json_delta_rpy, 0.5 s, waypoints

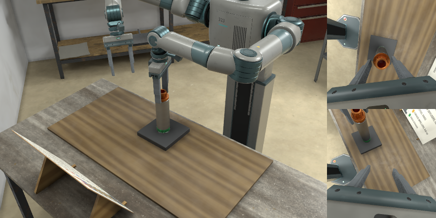R 546 -313 1137, 23 32 -92, 82 -57 1, 80. L 566 -62 1121, 0 0 -100, 94 33 0, 72. Base. Camera 1461 748 1913, -60 -54 -58, -65 76 -4

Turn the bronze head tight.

{"right": {"position": {"x": 0.0, "y": -0.1, "z": 0.0}}, "left": {"position": {"x": -0.1, "y": 0.7, "z": 0.0}, "rotation": {"roll": 0.0, "pitch": 0.0, "yaw": 19.1}}}
